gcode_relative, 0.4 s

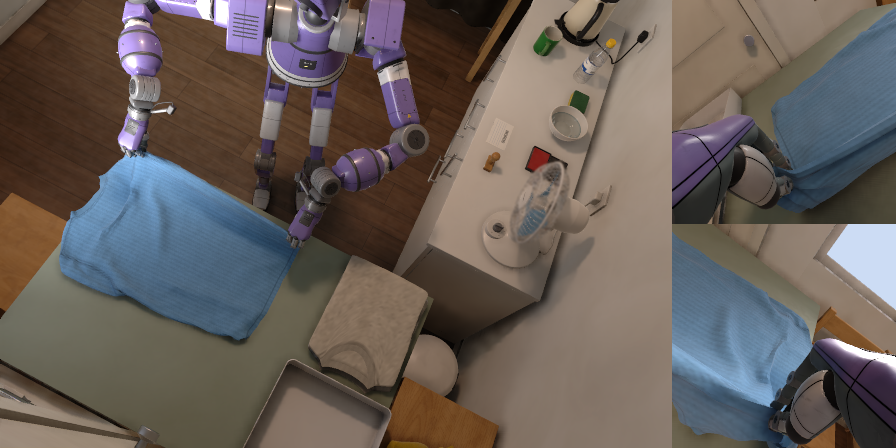R 370 -469 915, -3 1 -100, 93 -38 -3, 0, tips 16 32 124, 22 47 124, 4 47 126, -12 47 122. L 576 24 893, 7 -3 -100, -92 38 -7, 0, tips 15 -47 121, 22 -58 126, 4 -55 125, -12 -49 121. Base. Camera 1197 -66 2426, -40 13 -91, -6 98 16

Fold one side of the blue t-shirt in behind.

T1 G91 G1 X36.7 Y-16.9 Z-0.5 A1.3 B2.9 C0.1 S0.0
T2 G91 G1 X30.6 Y-12.8 Z-1.0 A1.8 B4.3 C0.0 S0.0
